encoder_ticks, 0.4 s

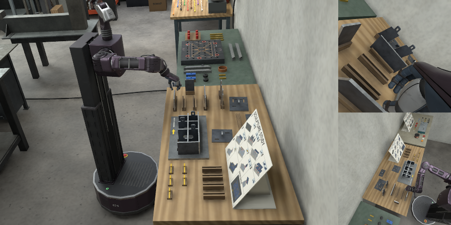R joints 94 9 -116 117 45 -80 107, 428 59 152, 3 -12 -99, 98 20 1, 21, tips 13 22 105, 20 56 105, 5 56 106, -8 34 55, -18 33 50. Torso joints 770. Base. Camera 935 -1778 1246, -24 79 -56, 97 24 -7
3122,2146,725,3379,2560,1136,3260,21,13,22,105,20,56,105,5,56,106,-8,34,55,-18,33,50,770,0,0,2048

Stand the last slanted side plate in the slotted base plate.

3153,2056,632,3345,2564,1194,3362,21,13,22,105,20,56,105,5,56,106,-8,34,54,-17,33,49,772,0,0,2048
